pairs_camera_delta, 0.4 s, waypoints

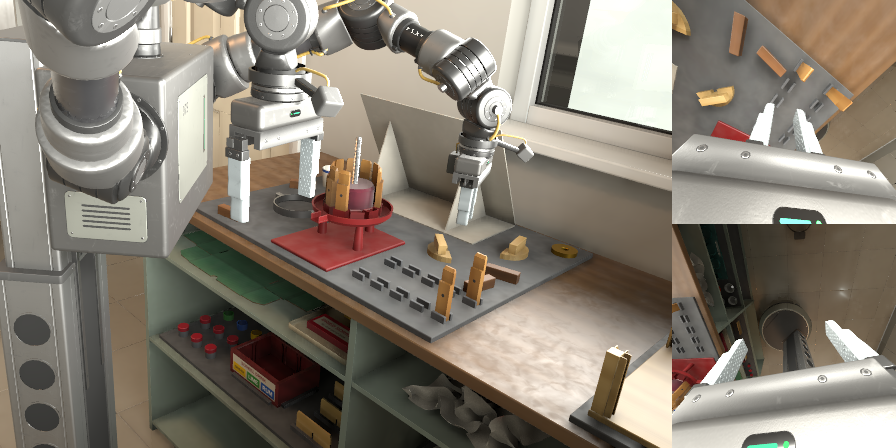R -72 -31 780, -7 92 38, -59 27 -76, 110. L 240 -17 1220, -9 92 38, -40 31 -86, 28. Base. Camera 598, 8 -92 -38

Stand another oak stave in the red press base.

R: position x=+0 y=+0 z=+0 rotation rx=+0.1 ry=+0.0 rz=+0.0 | L: position x=+28 y=+49 z=-28 rotation rx=-1.9 ry=+20.5 rz=+7.9 | base forward=+0 left=+0 turn_left=+0.0
